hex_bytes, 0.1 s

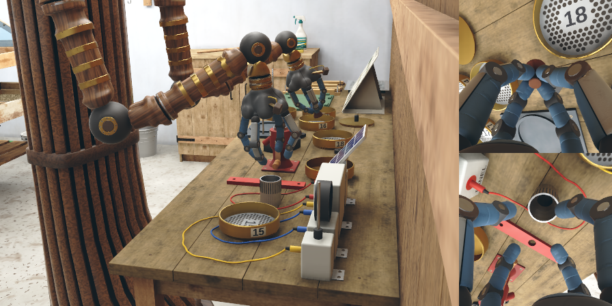R 97 414 1345, 13 99 2, -86 10 49, 76, tips 0 -48 179, 48 0 179, 0 48 179, -47 0 179. L 312 428 1952, 40 90 17, 14 12 -98, 11, tips 0 15 178, 15 0 178, 0 -15 179, -15 0 178. Camera 555, -1 29 96, 100 4 0

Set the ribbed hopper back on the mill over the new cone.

81D7F286A7AE8417E69CC800800800800800800800800800800800800800800800800800800FF280080C800800800800800800800800800800
